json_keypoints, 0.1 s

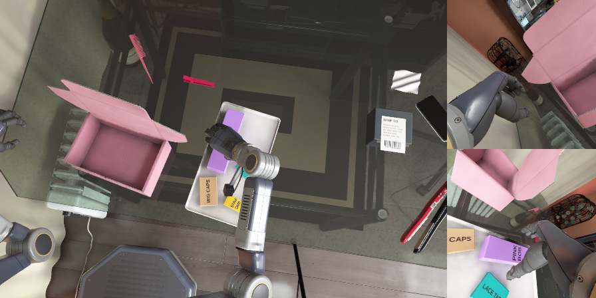R 576 -336 855, 21 0 -98, 50 86 11, 96, tips 15 -10 124, 21 103 125, 4 104 125, -12 104 122, -28 102 103. L 521 209 1003, 33 -8 -94, -91 24 -34, 35, tips 15 -22 124, 21 -72 126, 4 -72 125, -12 -73 122, -27 -75 109. Base. Camera 282 -375 1919, 26 3 -96, 10 -99 -1
{"right": {"points": [550.9, -336.4, 972.6, 546.4, -386.2, 849.1, 604.8, -286.7, 861.3], "thumb": [14.9, -9.8, 123.7], "index": [21.1, 103.4, 125.0], "middle": [4.0, 104.1, 125.4], "ring": [-12.5, 104.2, 121.7], "little": [-28.1, 102.3, 103.3]}, "left": {"points": [481.5, 219.1, 1115.9, 495.8, 215.8, 993.6, 546.2, 202.3, 1012.5], "thumb": [15.1, -21.5, 124.5], "index": [20.9, -71.8, 125.6], "middle": [4.2, -72.3, 125.3], "ring": [-12.4, -73.1, 121.7], "little": [-27.3, -75.4, 109.2]}, "base": [0.0, 0.0, 0.000]}

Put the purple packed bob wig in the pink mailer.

{"right": {"points": [572.7, -336.9, 963.4, 576.5, -392.0, 842.1, 619.4, -284.6, 850.1], "thumb": [15.0, -9.8, 124.1], "index": [21.1, 103.2, 125.4], "middle": [3.9, 104.1, 125.3], "ring": [-12.5, 104.7, 121.6]}, "left": {"points": [481.5, 219.5, 1115.7, 495.7, 216.1, 993.4, 546.1, 202.7, 1012.2], "thumb": [15.2, -21.6, 124.5], "index": [20.9, -72.0, 125.7], "middle": [4.1, -72.2, 125.4], "ring": [-12.5, -73.0, 121.7], "little": [-27.2, -75.2, 109.2]}}
